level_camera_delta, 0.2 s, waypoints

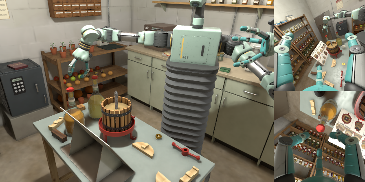R -348 407 1065, -39 90 -17, 60 10 -80, 63, tips 0 -39 146, 34 20 146, -34 20 146. L 412 169 800, -96 7 26, 26 -10 96, 142, tips 0 82 147, 71 -41 147, -71 -41 147. Base. Camera 806, 1 43 90, 100 -2 0

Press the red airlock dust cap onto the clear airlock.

done
